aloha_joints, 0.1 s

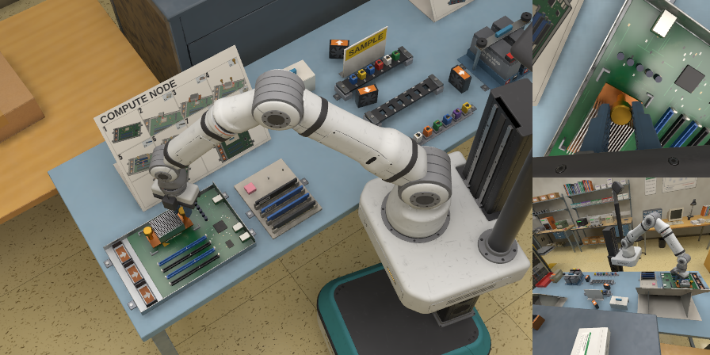R joints 25 46 92 0 42 105, 593 -253 71, 0 0 -100, -76 65 0, 23. Torso joints 585. Base. Camera 578 657 1558, -13 -52 -84, -94 33 -6
[0.442, 0.806, 1.604, -0.002, 0.733, 1.835, 0.21, 0.585, 0.000, 0.000, 0.000]

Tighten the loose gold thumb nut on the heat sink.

[0.442, 0.806, 1.606, 0.000, 0.732, 2.314, 0.15, 0.585, 0.000, 0.000, 0.000]
